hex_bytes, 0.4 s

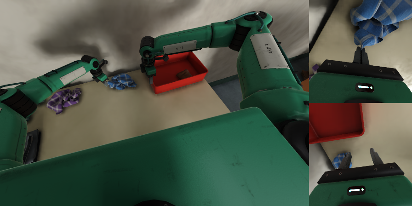R -34 492 460, -3 100 8, 35 8 -93, 60. L -369 625 518, 3 100 4, 80 0 -60, 3. Base. Head -14 60. Camera 681, 0 87 49, 100 0 0

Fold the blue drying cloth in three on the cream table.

8008008008008008007427DA8605297EB815846F5C800800800800800
